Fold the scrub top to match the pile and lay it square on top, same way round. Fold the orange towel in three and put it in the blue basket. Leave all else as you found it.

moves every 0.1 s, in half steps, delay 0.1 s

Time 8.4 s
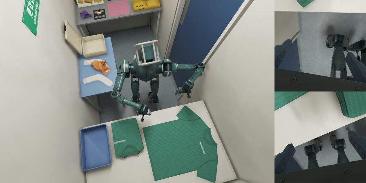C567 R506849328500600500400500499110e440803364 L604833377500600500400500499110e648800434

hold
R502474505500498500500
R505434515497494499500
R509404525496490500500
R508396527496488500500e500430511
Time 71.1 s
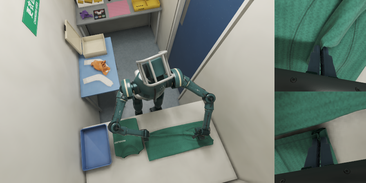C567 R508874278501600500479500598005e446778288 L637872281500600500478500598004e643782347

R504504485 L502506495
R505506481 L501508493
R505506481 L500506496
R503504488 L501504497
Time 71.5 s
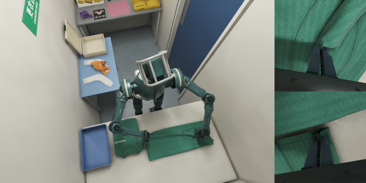C567 R509875275500600500479500598005e447778287 L638873280500600500478500598004e642783346

hold
hold
hold
R499500498501498502514 L499500498500500500514
R500498496501500502528 L500500496500500500528
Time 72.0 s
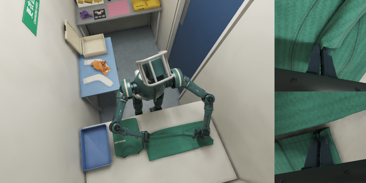C567 R509876274500600500479500598005e447779287 L638873279500600500478500598004e642783345

R502498490500500500500 L502498490
R504498485500500500529 L502498486500500500531
R503498483 L503496483
R505496482500500500525 L505496482500500500527
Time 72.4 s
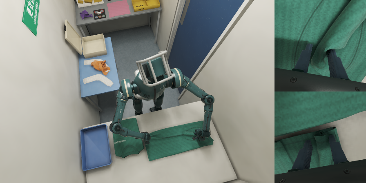C567 R509875272500600500478500598040e448779287 L638873277500600500478500598037e641783344

R505494481 L505496482
R505492482 L503492481
R503482483 L503482483
R502468486 L503466483
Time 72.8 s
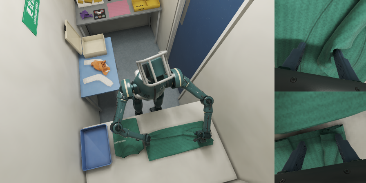C567 R510874268500600500479500598060e449779287 L639871273500600500478500598059e639784341

R500444491 L502446490
R501432497 L502432495
R502450499 L500450500
R500482500 L501480502
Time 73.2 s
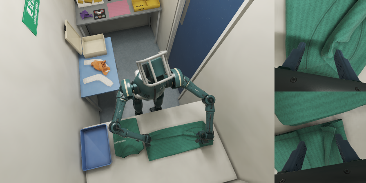C567 R511862266500600500479500598060e447773286 L639860272500600500478500598059e640780342

hold
R500500500
L503494501
L510466509500500496500e512476512
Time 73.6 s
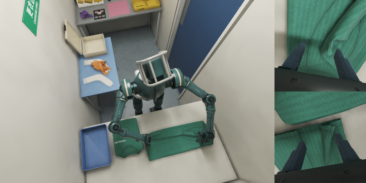C567 R511862266500600500479500598060e447772286 L639859272500600500478500598059e641778342

L523436518501500493500e521458519
L530420524502500490500
L531418526502500490500
L530416524502500490500
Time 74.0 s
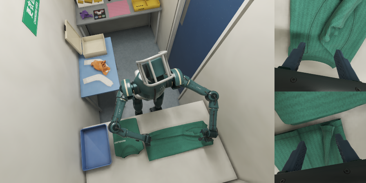C567 R511862266500600500479500598060e447772286 L644846276505600501478500598059e645772346

L530416524503500492500
L528418523503500492500
L529418522502500490500
L530418524504500489500
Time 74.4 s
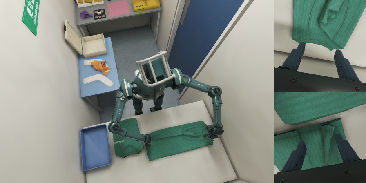C567 R511862266500600500479500598060e447772286 L650829281511599502478500598059e649765353

L530418524504500489500e507468521
L530418524502500490500e506468519
L528422523503500492500e504470520
L517452514502500495500
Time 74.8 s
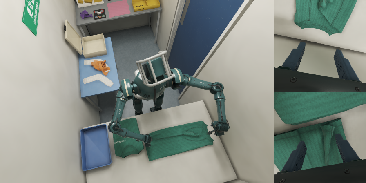C567 R511862266500600500479500598060e447772287 L656811286519598504478501598059e651759358

L507482506
hold
hold
R500498500498486501500 L490508498498484501497
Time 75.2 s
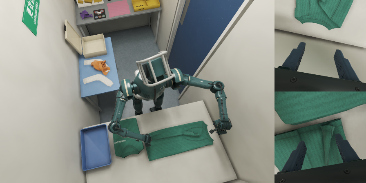C567 R511862266500600500479500598060e447772287 L658807287520598504478500598059e651756360

R500494500498474501497e504490498 L482518495496470502493
R500492500496468502500 L478524494497464503500
R500490500496466502500 L481526495495462504496
R499490503496466502500 L481528497495462502500
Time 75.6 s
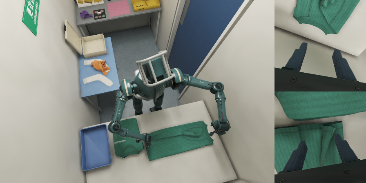C567 R511860266499600498462502592057e447770286 L654811286517598506459502591049e650757358

R499486503496468502500 L481530497495464502497
R499486503496468502500 L481534495495464504500
R500484504496466502496 L482536495497464503496
R501484506496466502500 L482538495496464502500
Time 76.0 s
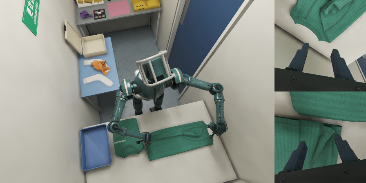C567 R510858267499600495441503580057e446768286 L651817286513599507436503577042e650760357

R501482506496468502495 L482540495495462502497
R501480506496468502500 L485542496495462502500
R501480506497468503500 L485544496495464504496
R499480507495468504500 L485546496495464504500
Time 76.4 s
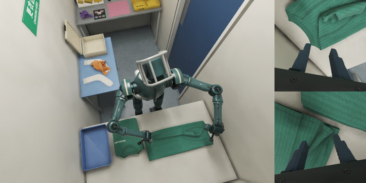C567 R511854268499600492423505564052e445766287 L647826285510599507418504557035e650763355

R500478509495466502500e496476502 L485548496495464502496
R500476509496466502500 L487550495495464502500e498512495
R501476508496468502496 L487552495495464502497
R502476510496468502500 L488550492495462504500
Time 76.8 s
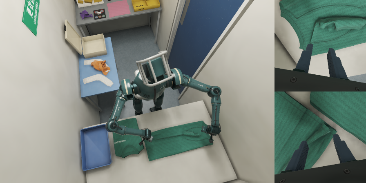C567 R511849270500599488410505543052e444761287 L644836283506600505406504534028e649766354

R502476510496468502495 L487554495495462504496
R502474510496468502500 L489554494495464502500
R503474512497468503500 L489554494496464502497
R501472513497466503500 L489556494496464502500
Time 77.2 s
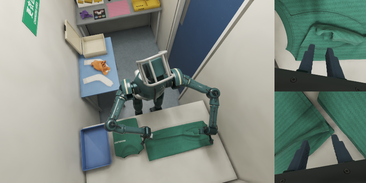C567 R511844272502599486402505521046e442758288 L642847282503600503400502507021e648771352

R503472512496466502500 L489558496495464502497
R503472512496468502500 L491558495495468502500
R506472513495468502497 L491558495496474502500e489520485
R508468518493466505497 L493566494498484501500
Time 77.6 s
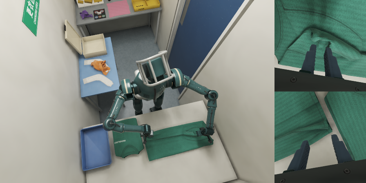C567 R512838275504599483400503497046e441754289 L640859281500600500402501483017e646776350

R511468519493466505500 L493568494
R510478513495478504500 L497546497
hold
hold
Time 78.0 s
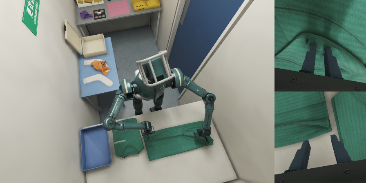C567 R514833278504598480402500478043e441750289 L639870280500600500402500478017e643781347

hold
hold
hold
L501510497
L500520496
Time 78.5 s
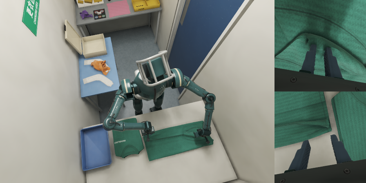C567 R514833278504598480402500478043e442750289 L639870280500600500402500478017e643781347

L500524496
L501520497
L501516497
L500512496
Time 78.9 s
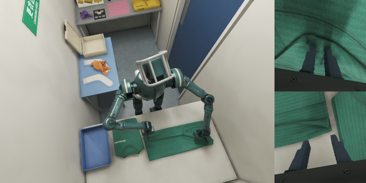C567 R513833278504598480402500478043e442750289 L639875279500600500402500478017e641784345

L501508497
hold
hold
hold
R505498502499498498500 L499468498498500501500
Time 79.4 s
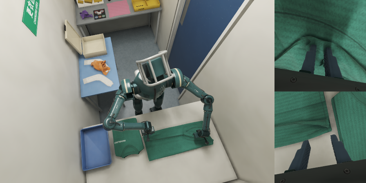C567 R513833278504598480402500478043e442750289 L639876279500600500402500478017e641785344

R508498503497496499500 L496434495494500501500
R511496504498494501500 L494420492493500499500e524454520
R512496503496494502500 L492430492493500499503
R515498500 L489440490493498499500
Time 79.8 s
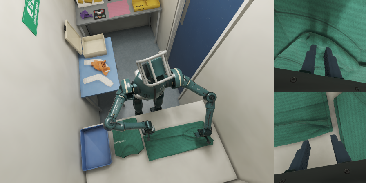C567 R515832279505598479403499475043e442750289 L638864278501600496402500478017e644779348

R516498502498496501500 L485448487493494499504
R517498503498494501500 L480452485493494499500
R516498502496494500500 L474454481491494500503
R516498502496496500500 L468454477491494500500
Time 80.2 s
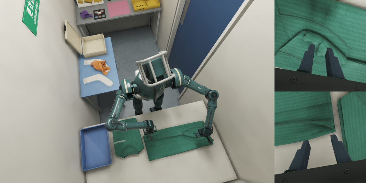C567 R518832279505597477404498472043e446750288 L635853275502600490403499475026e646774350

R519498503498496501500e523490497 L465456474494494501503
R521498502498494501500 L457458471494494501500
R521498502496494502500 L451460469491494500503
R521496502496494502500 L445462465491494500500e486484473
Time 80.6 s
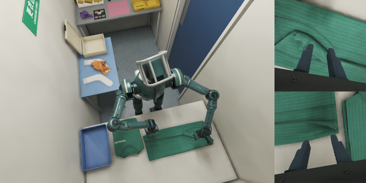C567 R522831279505597475405497468043e450748287 L627844270502599485404498471032e646771348

R521496504 L442462462491494500503e482484469
R523498503497496499500 L436466458493494499500e474488461
R525498502497494499500e523502497 L432470456493494499503e470490456
R525500502496494502500 L427476454492492501500e466490452
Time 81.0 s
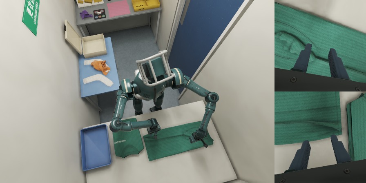C567 R527831280506596473406496465043e455748286 L614836262504598479406497467038e642768342

R526500504496494502500 L422478452491492500503
R527494501 L416478448491494500500
R529496502497496499500 L412484445493494499503
R529500502498494501500 L409492442493494499500
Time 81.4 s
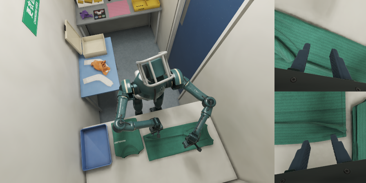C567 R533830280506596472408495462043e460749286 L597831251505596474408495462044e633767331

R528500503498494501500 L411494443491494500500
R518498501 L441496465e456500469
Le481492487
hold
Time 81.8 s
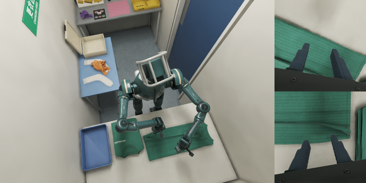C567 R537830281507595471409494460043e465749286 L583830242507595470409494459044e620768321

hold
L500504500
hold
hold
R498498501
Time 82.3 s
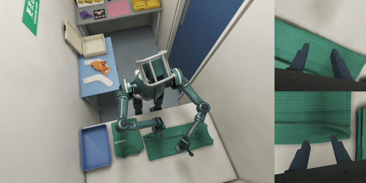C567 R537830281507595471409494459043e465748285 L583830242507595470409494459044e620767320

hold
hold
hold
R500504500e501504502 L500504500e501506502
R500516500e501516502 L500516500e501518502
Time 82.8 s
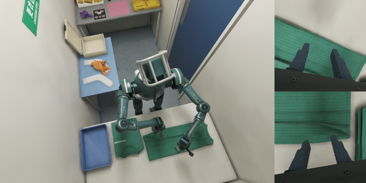C567 R537830281507595471409494459043e465748285 L583830242507595470409494459044e620767320

R500534500e500534500 L500532500e501534502
R500548500e502546499 L502546499e500544500
R500556500e504552498 L502556499e500550500
R500552500e502548499 L500552500e500548500
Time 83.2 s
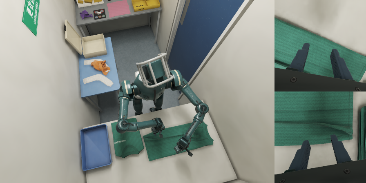C567 R537838281507595471409494459043e465754285 L583838242507595470409494459044e620773321

R502546499e502546499 L498546501e500546500
R500542500e500544500 L500542500e500542500
R500538500e500540500 L500538500e500540500
R500526500e498532501 L500526500e503532501
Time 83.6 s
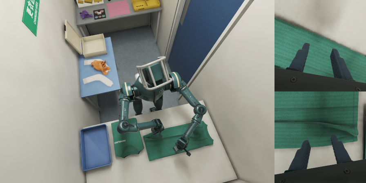C567 R537848281507595471409494459043e465764285 L583848242507595470409494459044e620783320

Re498516501 L500512500e503518501
R500502500
hold
hold
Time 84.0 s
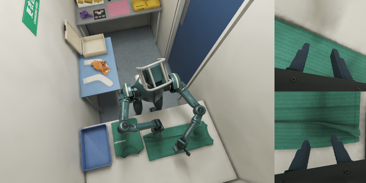C567 R537850281507595471409494459043e465768285 L583850242507595470409494459044e620787321

hold
B499500498
B500497486
B500494468
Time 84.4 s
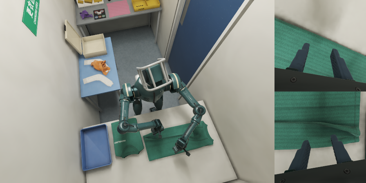C567 R537850281506595471409494460043e465768286 L582850242507595470409494460044e620787321

B500490451
B500489443
B500489445
B500491455
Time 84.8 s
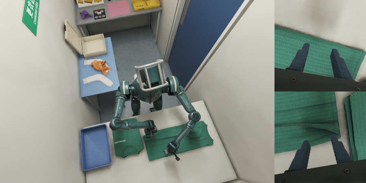C567 R518850279502595470404494473043e450768292 L557850234502595469404494473044e608787308

B500495474
hold
hold
hold
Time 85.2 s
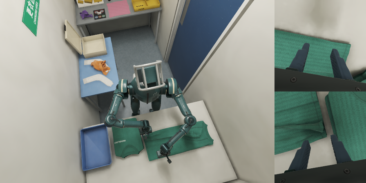C567 R509850279501595470402494479043e439768298 L546850231501595469402494479044e598787300

hold
hold
R504510498499500498500 L472510495499500498500
R509520496498500496500 L442520493496500495500
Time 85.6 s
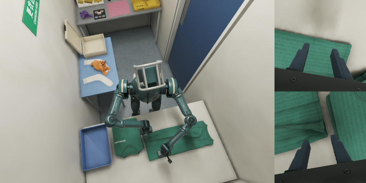C567 R509850279501595470402494479043e440768298 L546850231501595469402494479044e599787300

R508530494498500495500 L429530492495500493500
R507534495497498493500 L437534491495498493500
R505538496497498493500 L447540493495498493500
R503544497498500495500 L453542492495500493500
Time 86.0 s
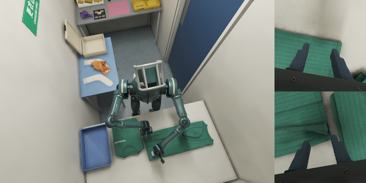C567 R511856278505595468402498478043e440772297 L532857229505594466402497479044e587791297

R503548497498500496500 L462546493496500495500
R504552498498500496500 L469548494497500497500e456522500
R500558500 L476556495e456526500
R498560501 L481558495
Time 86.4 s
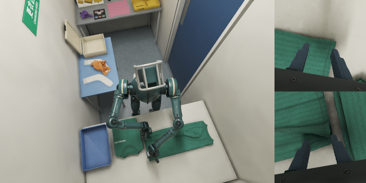C567 R511867277507594467402500479043e441779296 L525866228508593464402500478044e576796296

R498542501 L488542499
R500516500
hold
hold
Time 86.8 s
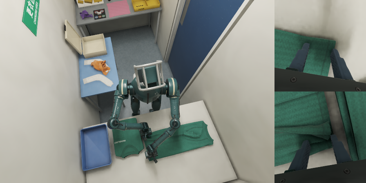C567 R511874277507594467402500479043e442784296 L523873227508593463402500479044e570800297

hold
hold
R502500499
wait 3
R500508500 L502506499
R500514500 L502512499
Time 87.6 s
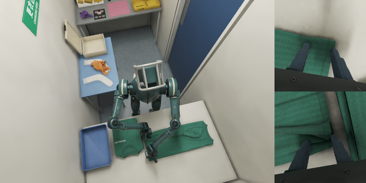C567 R511874277507594467402500479043e442784296 L523873227508593463402500479044e570800297

R498516501 L501516502
R498516501 L500514500
R500516500 L502514499
R500516500 L502512499
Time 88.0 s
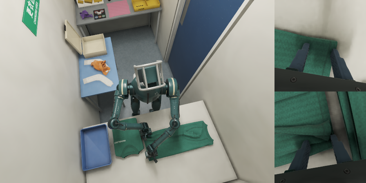C567 R511877277507594467402500479043e442786296 L523876227508593463402500479044e570802297

R500510500 L501508502
hold
hold
hold
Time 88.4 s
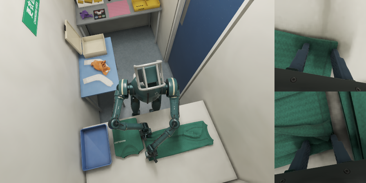C567 R511878277507594467402500479043e443787296 L523877227508592463402500479044e570802297

hold
R500504500
R500506500500500500495 L503506501502500499493
R503506501 L504506500
R505506502500500500492 L505506502502500499492
R505506502 L507506501
R504506500500500500496 L507506501500498500495
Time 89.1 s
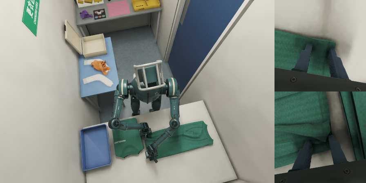C567 R512879277508594466402500479032e443788296 L524877227508593463402500479032e570802297

R505506502 L507506501
R505506502503500501494 L508506503502500499495
R507506501 L510506502
R507506501500500500495 L510506502502500499494
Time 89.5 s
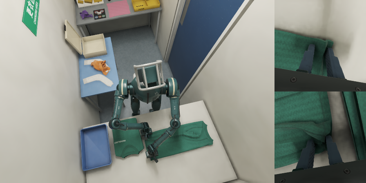C567 R513879278507594466402500479023e444788296 L525876228508593463402499478023e571802297

hold
R505506502502500499494 L507506501500500500495
R505506502 L507506501
R507506501500500500494 L510506502502500499493
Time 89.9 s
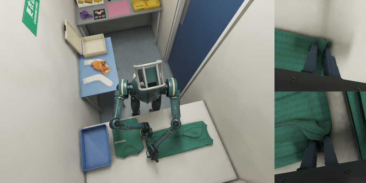C567 R514879278508594466402500479013e445788295 L526876228508593463402499479013e573802297

R507506501500500500494 L510506502502500499493
R505506502 L510506502
hold
R503506501
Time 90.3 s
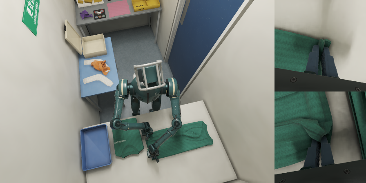C567 R515879278507594466402500479006e446788295 L527876228507593463402499479008e575802297

R503506501502500499490
hold
hold
hold
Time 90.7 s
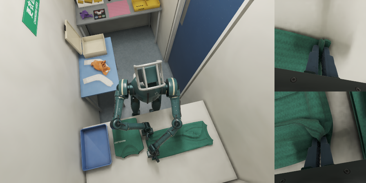C567 R516879278508594466402500479005e447789295 L527876228507593463402499479008e575802297

R507484501 L510486502
R515464504 L515466504
R521452504500498500500 L519452505
R524452505 L520452506499500498500e529464496
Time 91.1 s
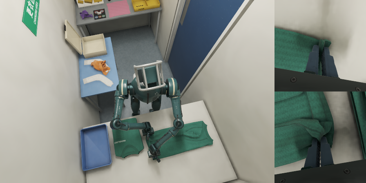C567 R518874278508594467402501479005e447787295 L529872229508593463402500479008e577800297

R528456503501498497500 L527456506
R531458506502498495500 L528458505497500499500
R533458505502498495500 L531458506
R536460508502498495500 L535460509497500499500
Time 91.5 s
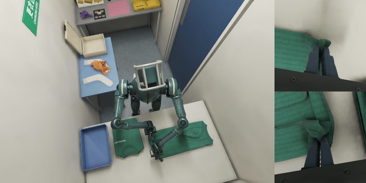C567 R523865279510594467403503477005e449782295 L535863230508592462402500479008e585794297

R538462507501498493500 L541462508497500499500
R536466508 L541466508497498499500
R524478505 L526478504
R510494502
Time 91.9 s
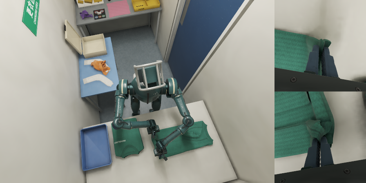C567 R531857281514594468403506476005e452778295 L542855232509591460402500478008e594789299

hold
hold
hold
hold
R522480506500498496500 L522480506497500499500
